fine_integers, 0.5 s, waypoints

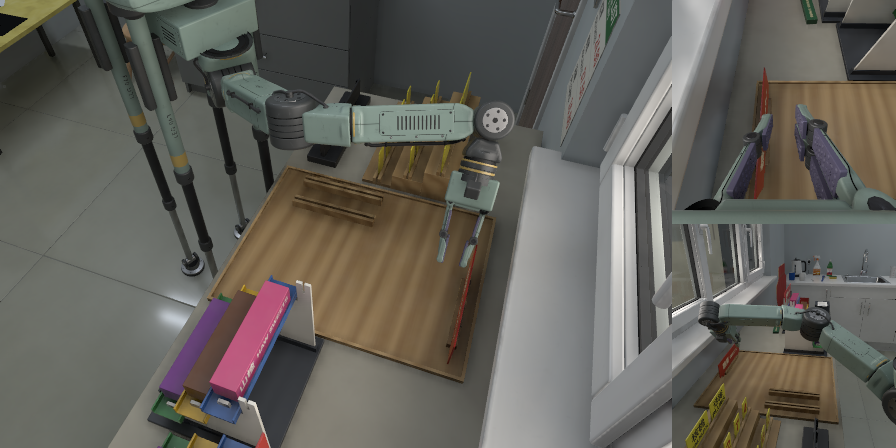R 918 -4 157, 29 -59 -75, -89 -45 0, 28. Base. Camera 1171 -540 897, -47 44 -76, 69 73 0
91822,-367,15659,22476,-13837,8368,2836,0,0,0

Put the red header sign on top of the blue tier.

94268,4027,12543,22492,-13738,8499,2837,-2,-19,-1
